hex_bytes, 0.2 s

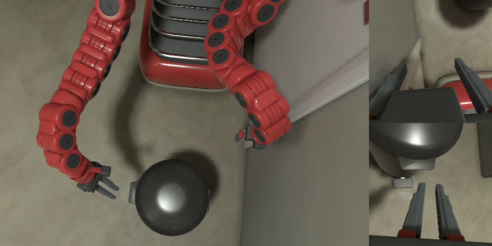R -225 986 -26, 39 83 -40, -25 -32 -91, 16. L 219 964 139, 0 100 0, -99 0 10, 80. Camera 1388, 0 98 20, 100 0 0

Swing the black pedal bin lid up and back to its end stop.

7DF7F083B800800800CBC8017FF8388008007FF000
